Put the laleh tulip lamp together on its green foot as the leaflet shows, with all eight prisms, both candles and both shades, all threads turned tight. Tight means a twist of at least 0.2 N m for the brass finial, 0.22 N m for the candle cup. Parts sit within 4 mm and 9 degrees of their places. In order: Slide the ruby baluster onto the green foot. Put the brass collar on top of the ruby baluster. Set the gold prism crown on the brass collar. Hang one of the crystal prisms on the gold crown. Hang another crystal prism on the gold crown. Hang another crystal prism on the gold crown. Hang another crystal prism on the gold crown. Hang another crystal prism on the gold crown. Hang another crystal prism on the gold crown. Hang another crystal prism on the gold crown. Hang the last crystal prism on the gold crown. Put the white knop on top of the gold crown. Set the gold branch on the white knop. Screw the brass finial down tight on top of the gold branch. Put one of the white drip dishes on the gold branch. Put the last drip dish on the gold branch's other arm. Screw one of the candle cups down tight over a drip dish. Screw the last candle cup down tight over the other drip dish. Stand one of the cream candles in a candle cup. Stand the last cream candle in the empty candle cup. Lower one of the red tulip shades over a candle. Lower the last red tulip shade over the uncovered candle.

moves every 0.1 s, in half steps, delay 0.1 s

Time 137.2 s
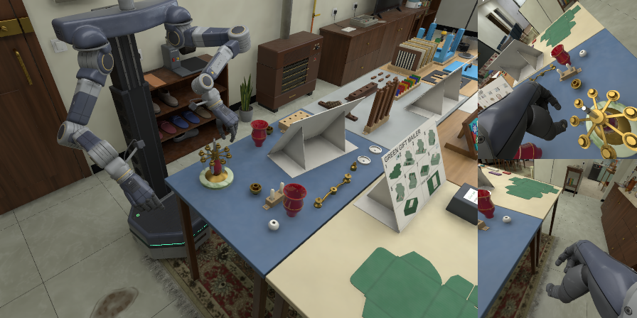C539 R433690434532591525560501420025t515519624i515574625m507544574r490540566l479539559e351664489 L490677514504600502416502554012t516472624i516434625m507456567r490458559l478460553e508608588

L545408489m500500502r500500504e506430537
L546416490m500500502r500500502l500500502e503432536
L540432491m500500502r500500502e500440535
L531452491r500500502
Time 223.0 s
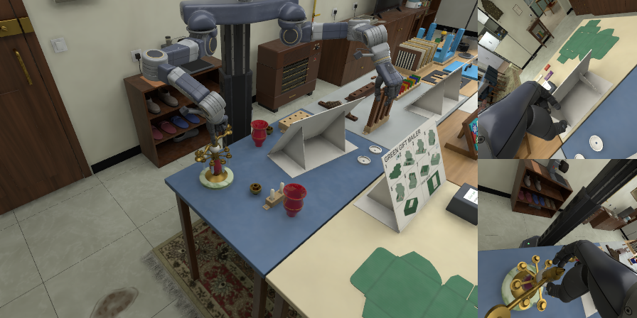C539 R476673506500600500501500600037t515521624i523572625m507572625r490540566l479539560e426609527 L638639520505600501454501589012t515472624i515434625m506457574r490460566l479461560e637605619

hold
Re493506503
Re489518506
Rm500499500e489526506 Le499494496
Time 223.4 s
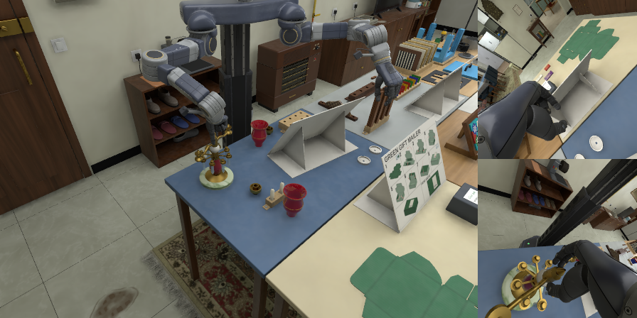C539 R476673506500600500501500600037t515521624i523572625m507572625r490540566l479539560e426610527 L638639520505600501454501589012t515472624i515434625m506457574r490460566l479461560e637605619

Rt500509500i500492500m500491500
Rt500512500i500489500m500488500
Rt500511500i500489500m500488500
R504502499500502500500t500504500i500493500m500494500
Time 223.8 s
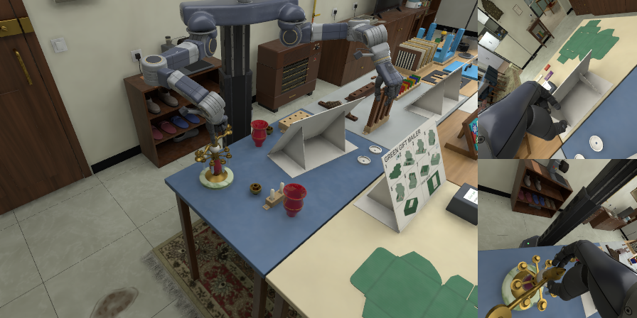C539 R476673506500600500501500600024t515527624i523566625m507565626r490540566l479539560e425614527 L638639520505600501454501589012t515472624i515434625m506457574r490460566l479461560e637606618

R504502499500530500500t500505498i500499499m499496498
R502504498500572500500t501515495i499495498m499493496r500500498l500501498
R502504498500596500500t503525491i498491496m499488494r500500497l501500497e430514552
R502504498500604500500t503526491i498490497m499487494
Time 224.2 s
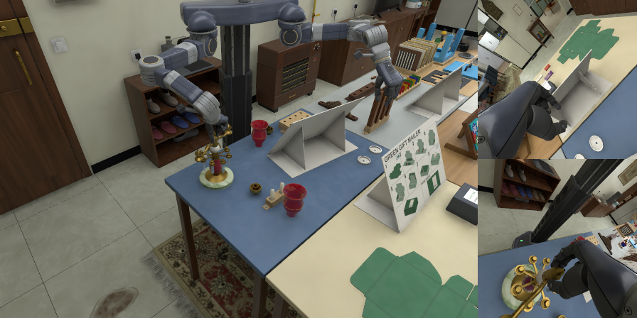C539 R476673506500600500527500596020t515528624i524563625m506563626r490540565l479539559e420616531 L638640520505600501454501589012t515472624i515434625m506457574r490460566l479461560e637606618

R504502499500606500500i498489496m499486494r500500497l501500497e424506574
R504502499500606500500r500500497e424498584
R504502499500604500500t501517495i499493498m500490496l500500498
R503502496500604500500t502519494i499493498r500500497l500500498e442484585
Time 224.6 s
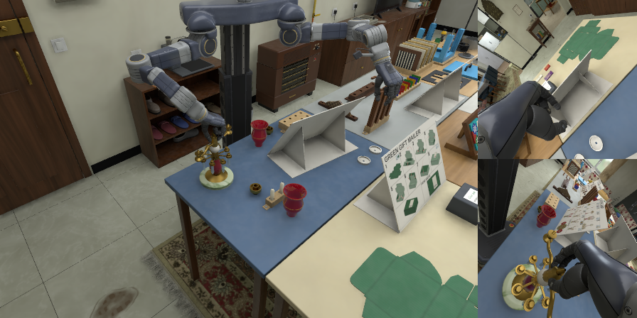C539 R476673506500600500588500547018t515530624i523562625m505563625r490540562l479539555e405618545 L638639520505600501454501589012t515472624i515434625m506457574r490460566l479461560e637606619

R503502496500600498500t502521493i499491498m500488495l500500498e451468581
R503502496500594498500t501518495i499493498m500490496r500501497l500501498
R503502496500586500500t502519494i499492498m500489496l500501498e477434549
R503504496500570500500t501518495m500490496
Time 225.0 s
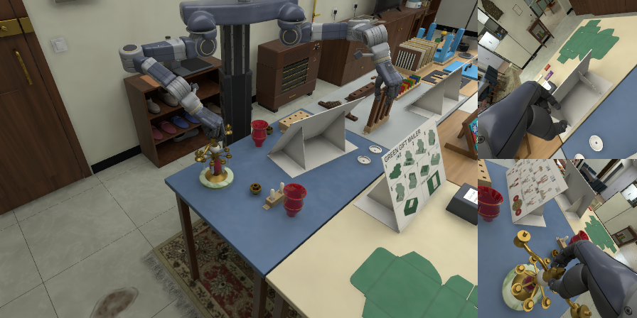C539 R476673506500600500598500482018t515530624i524562625m506563626r491540559l479540553e395613560 L638639520505600501454501589012t515472624i515434625m506457574r490460566l479461560e637606618

R503504496500558500500t502519494i498492497m499489495r499501498l500501499
R503504496500554500500t502520493m499488495l500501499e509420506
R502504498500554500500t502518495i498493498m499490496r499501499
R502504498500554500500t502519493i499492497m500489495r500502499
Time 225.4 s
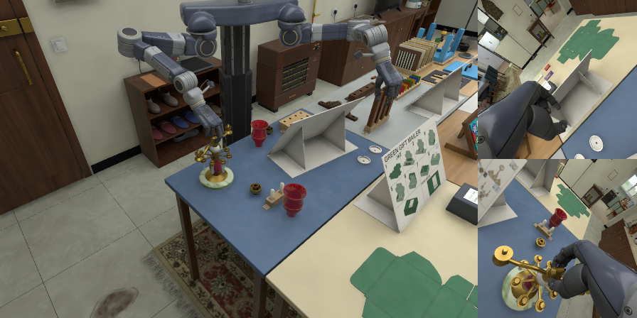C539 R476673506500600500574500432018t515529624i524562625m506563626r490542556l478541551e396597562 L638639520505600501454501589012t515472624i515434625m506457574r490460566l479461560e637606618

R502504498500556500500t501517495i499492498m500490496
R502504498500556500500
R502504498502564502500e507528471
R503504496502584502500e529528440
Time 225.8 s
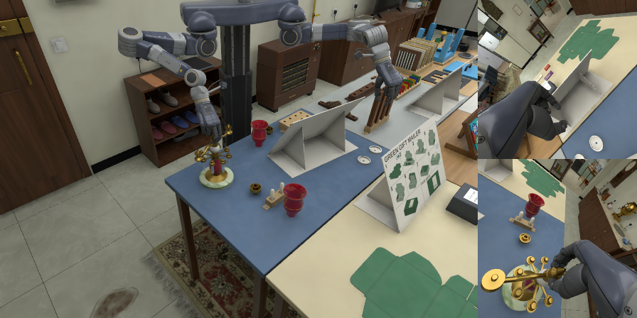C539 R476673506501600500540500408018t514530624i524562625m507564626r490543556l478541551e397599559 L638640520505600501454501589012t515472624i515434625m506457574r490460566l479461560e637606618

R503504496500598500500
R501504496500604500500t503519494m499488495e567524412
R500504498502606502500t505521493i498492497m499487494
R500504500502606502500t507524492i498492497m499486494e587496424
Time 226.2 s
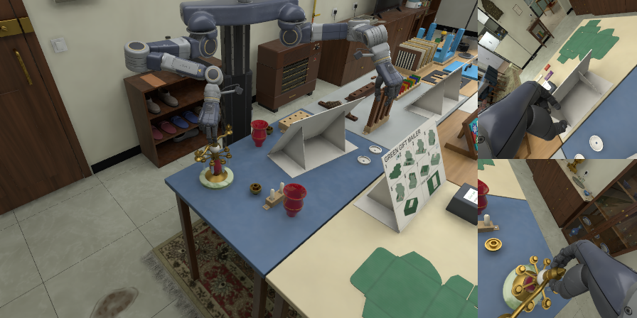C539 R476673506501600500482500402018t512529624i524561625m507564626r490543556l478541551e408607541 L638640520505600501454501589012t515472624i515434625m506457574r490460566l479461560e637606618

R498504500502606502500t508525491i498491497m499485493e590450439
R498504502502606502500t510525491i498492497e583428456
R500502502502590502500e565432475
R499502504502550500500t514525491m498483493
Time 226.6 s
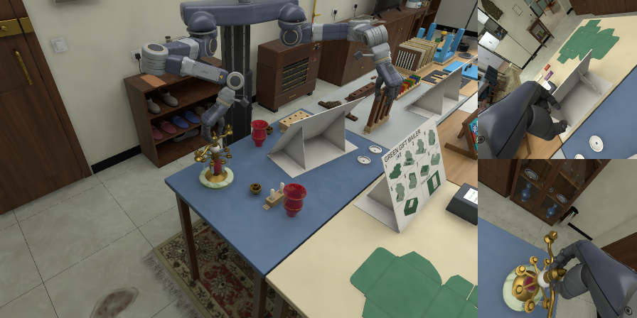C539 R476673505501600499412500453017t508530623i524559624m507565626r490543556l478541551e428601526 L638640519505600501454501589012t515472624i515434625m506457574r490460566l479461560e637606618

R499502504
R499502504502504500500t517524491
hold
hold
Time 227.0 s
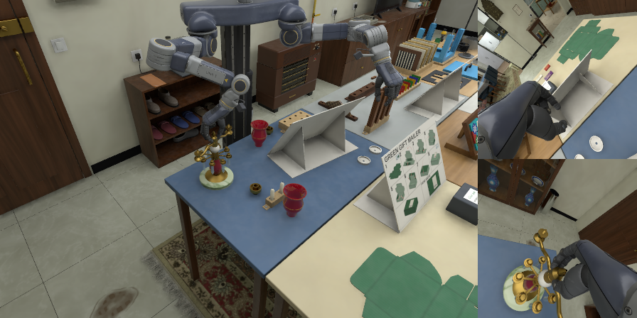C539 R476673505500600499404500473016t507531623i524559624m506564626r490543556l478541551e433598524 L638639519505600501454501589012t515472624i515434625m506457574r490460566l479461560e637606619

R504502501500500500500t518524491i497492497m499483492
hold
R502502500
hold
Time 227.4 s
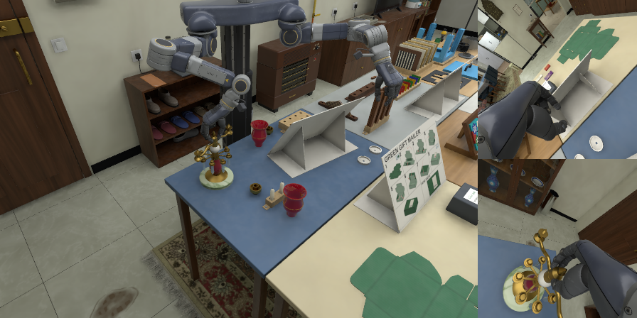C539 R476673505499600499404499472016t510531623i524560624m505565626r490543556l478541551e434598524 L638639520505600501454501589012t515472624i515434625m506457574r490460566l479461560e637606619

R504502499500500500500
Rt517524491i498490496
hold
hold
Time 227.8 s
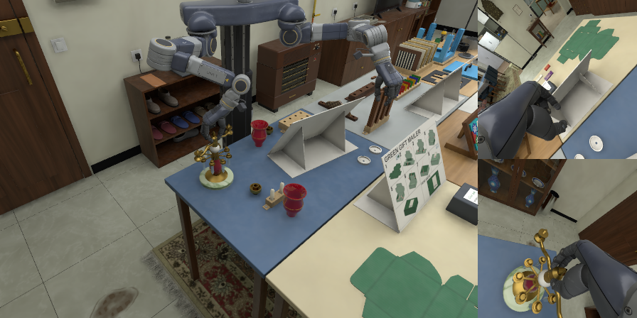C539 R476673505499600499404499472016t511531623i524560624m505565626r490543556l478541551e434598524 L638639520505600501454501589012t515472624i515434625m506457574r490460566l479461560e637606619

hold
R502502498502504500500e485508505
R502502498502504498500e477526506
Re477534506
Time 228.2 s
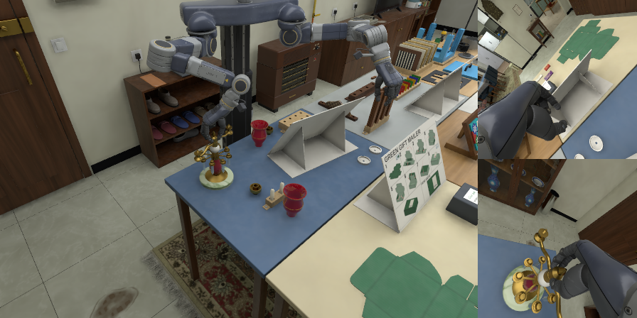C539 R476673505500600500404500472016t512531624i525560624m505564626r490543556l478541551e433599524 L638640520505600501454501589012t515472624i515434625m506457574r490460566l479461560e637606618

R502502500500504500500t508512496i498495498m500491496 L506514501500502502500t500509500i499491500
R500502502t500501500i500501500m500499500 L511536506497504506500t500517500i499483500
R499502504t500499500i500502500m500502500e491482506 L518560511496504509500t501523500i500477500
Rt501498500i500503500m500503500e493472507 L525582519494506513500t500517500i500484500
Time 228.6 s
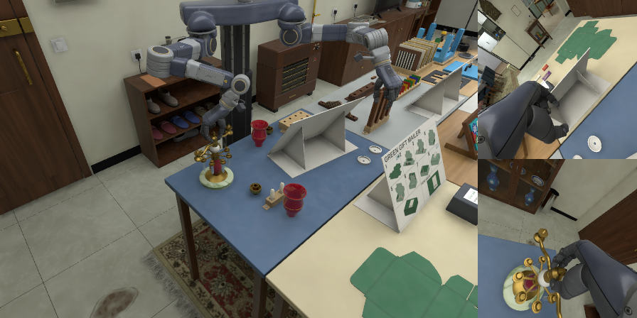C539 R476673505500600500404500473019t511529624i525561624m505565626r490543556l478541551e431604524 L639644520502600500456501590029t515483624i515422626m506456574r490460566l479461560e637609620

Rt501497500i500503500m500504500 L527594521493510515500
Rt501493500i500507500m500507500r500499502l500499501 L527598521493510517500e493562539
R502496498t502493500i499509500r500496504l501497503 L525598519493510517500e488562530
R503486496t502495500m501503499r500499505l500498505 L527600519493510517500e485562526
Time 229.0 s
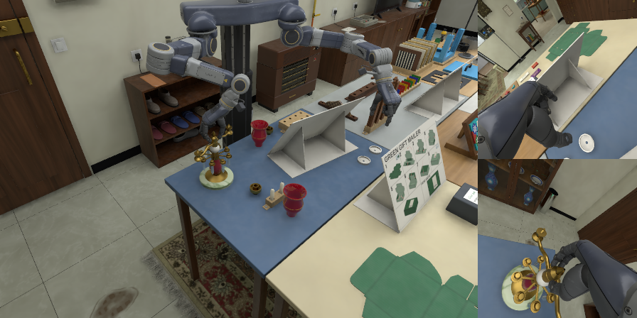C539 R476673506500600500404500474030t512524624i525567625m505571626r490543557l478541551e432602524 L644664525490599495462501592048t515497624i515410626m506456574r490460566l479461560e636623628

R503468496500498500500i499503500r500499503 L527602517495510517500e482558519
R500448498500492500500i499500501r500501505l500500502 L529602519495510517500e479556513
R493448495500484500500t501500501l500501503 L529600519495510517500e479554506
R479470490500474500500e452484530 L527598519495510515500e478550496
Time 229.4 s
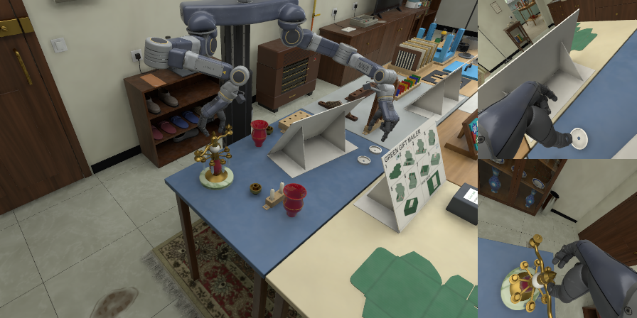C539 R475664506500600500405500469036t514521624i524572625m506572625r490541562l478539556e430597526 L649686530476597492469500595049t515497624i515410626m506456574r490460566l479461560e632638632

R470490486500466500500t501500500r500500502e439508534 L523598516495510515500e480544488
R464504483500464500500l501500501e436510541 L522596514495510515500e482536478
R464512483500464500500r500499501 L516584511498508514500
R466514484500464500500r500499501 L513568506498506510500
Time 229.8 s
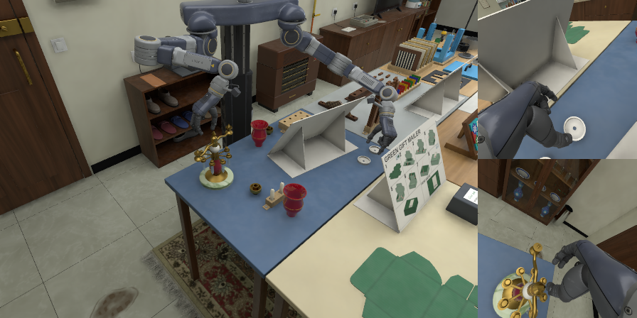C539 R468661503501600500416501447036t515521624i523572626m506572625r490541565l478540558e420597532 L652706533464593491476500597049t515497624i515410626m506456574r490460566l479461560e627650628

R468516484500464500500l500499501 L509546504499504506500
R466518484500466500500 L508522501
R466518484500466500500e446490563 L506508499
R466518484498464500500e449490568 L505504497500500500500
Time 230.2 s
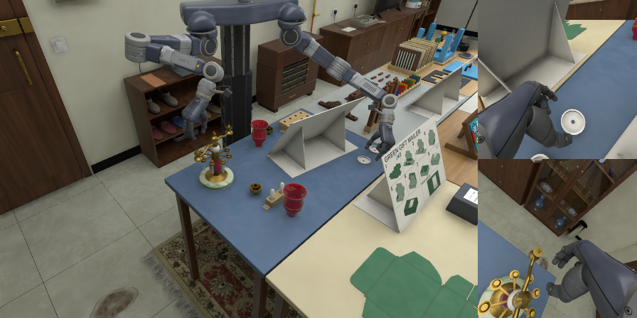C539 R460664499501600501433501426036t515521624i523572626m506572625r490540566l478539559e408598542 L653713535460591491479500598049t515497624i515410626m506456574r490460566l479461560e625653623

R468518484498464500500
R468520486500464500500
R468520484500464500500
R468522484500464500500
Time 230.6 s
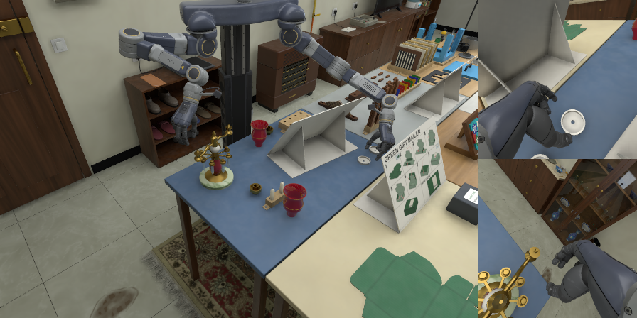C539 R452668496501600501456501410036t515521624i523572626m506572625r490540566l478539559e399598555 L653713534460591491479500598049t515497624i515410626m506456574r490460566l479461560e625653622

R468522484500466500500e470494568
R468520484498466500500e476492563
R468520484498464500500e481494558
R468522486500464498500
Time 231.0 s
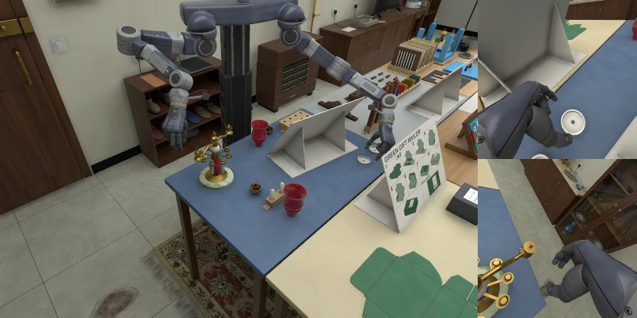C539 R444672493501600500482501402036t515521624i523572626m506572625r490540566l478539559e393599566 L653713534460591491479500598049t515497624i515410626m506456574r490460566l479461560e625653622

R468522486500464498500
R468520484500464500500
R466520484500464500500
R466520484498464500500
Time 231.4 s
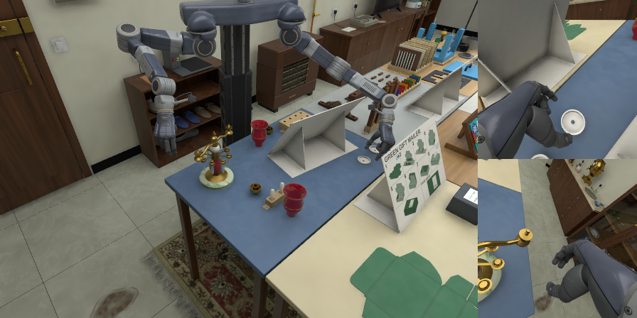C539 R437677490501600501510501401036t515521624i523572626m506572625r490540566l478539559e391599574 L653713534460591491479500598049t515497624i515410626m506456574r490460566l479461560e625653622

R468520484498464502500e492518521
R468520484500464502500e491538519
R468520484500464500500e491556519
R468522486500464500500e494564513
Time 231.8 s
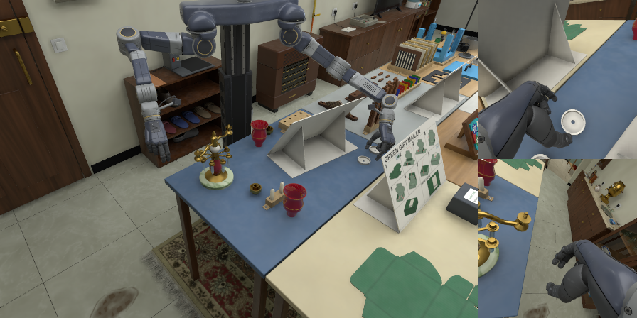C539 R429680487501600501533501406036t515521624i523572626m506572625r490540566l478539559e390603576 L653713534460591491479500598049t515497624i515410626m506456574r490460566l479461560e625652622

R470522486500462500500e499564504
R470520484500462500500e505566497
R468518484500464500500
R468522486500464500500
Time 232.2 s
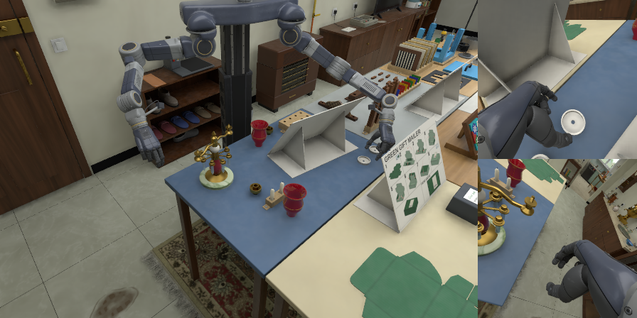C539 R421684484502600501560500420036t515521624i523572626m506572625r490540566l478539559e390618576 L653713534460591491479500598049t515497624i515410626m506456574r490460566l479461560e625652622

R468522484500462502500
R468520484500464502500
R472518487500468500500
R479514490498474500500
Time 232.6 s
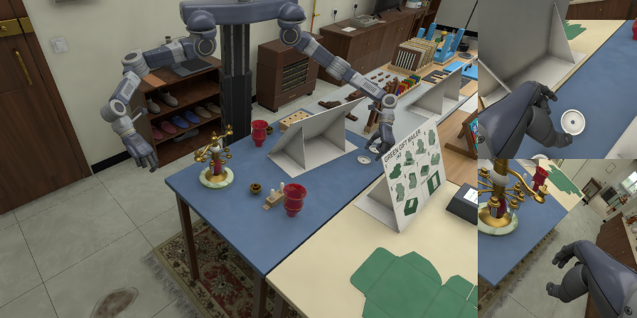C539 R414688481501600502578500437036t515521624i523572626m506572625r490540566l478539559e393626569 L653713534460591491479500598049t515497624i515410626m506456574r490460566l479461560e624652622

R489510494500484502500
R496504497500494502500
hold
hold
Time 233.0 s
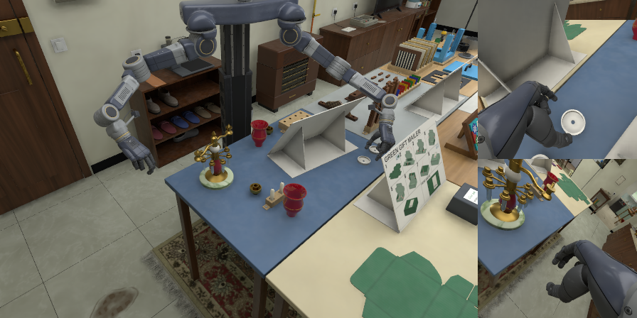C539 R411690479501600501586499448036t515521624i523572626m506572625r490540566l478539559e395628564 L653713534460591491479500598049t515497624i515410626m506456574r490460566l479461560e624652622

R502502498
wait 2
L507508495
L509508494
L509508494
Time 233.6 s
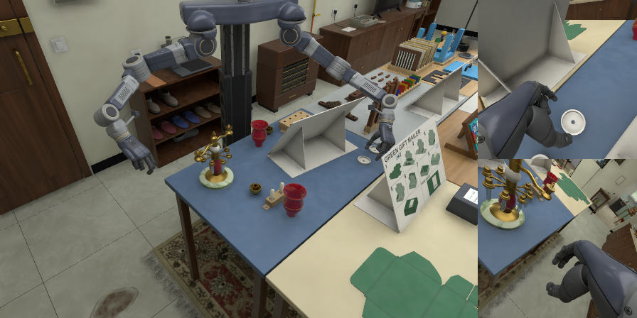C539 R410690479501600501585499448036t515521624i523572626m506572625r490540566l478539559e395628564 L653713534460591491479500598049t515497624i515410626m506456574r490460566l479461560e624652622

hold
hold
hold
L489522504
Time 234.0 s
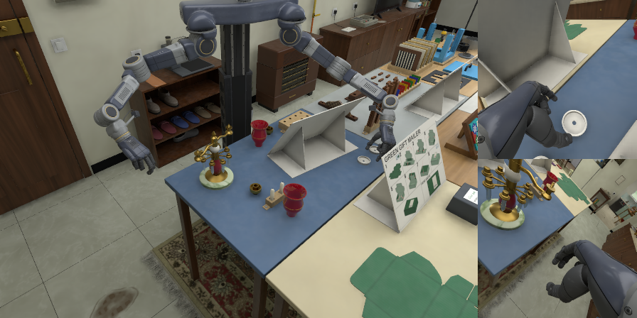C539 R410690479501600501585499448036t515521624i523572626m506572625r490540566l478539559e395628564 L653714534460591491479500598049t515497624i515410626m506456574r490460566l479461560e624652621

L474540511
L474548508
L482548499
L491534494
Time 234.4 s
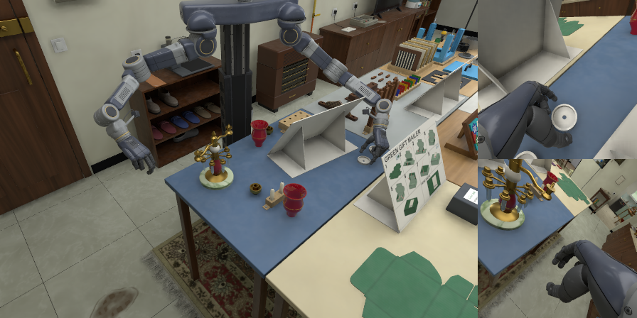C539 R410690480501600501585499448036t515521624i523572626m506572625r490540566l478539559e395628564 L648721536460591491479500598049t515497624i515410626m506456574r490460566l479461560e622656624

L501516496
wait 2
L505506497
hold
Lt500492500i500507500
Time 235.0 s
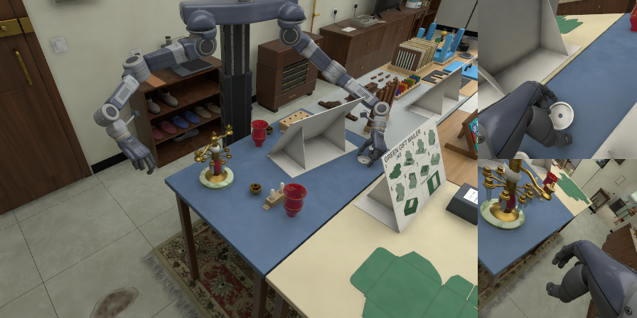C539 R410690480501600501585499448036t515521624i523572626m506572625r490540566l478539559e395628564 L647724535460591491479500598049t515497624i515410626m506456574r490460566l479461560e620658623

L505504497500502500500t500488500i500511500
Lt500488500i500511500
L507506497500500500500t500489500i500511500
Lt500499500i500502500
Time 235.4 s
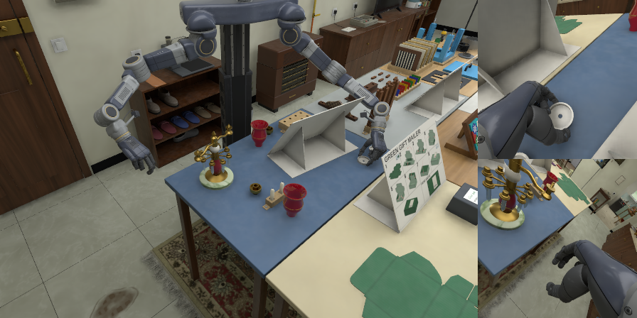C539 R410690479501600501585499448036t515521624i523572626m506572625r490540566l478539559e395628564 L647724535460591492479500598036t515488624i515418626m506456574r490460566l479461560e620658623

Lt500494499i501507499m500500498r500500498l500500498
Lt501488498i502512498m500500497r500500497
Lt501486498i502514498m500500497l501500497
L505504497t501484498i501515498m500500497r500500497l501500497
L505502497i501515498m500500497r500500497
L505488497m500500497r500500497l500500498e512492524
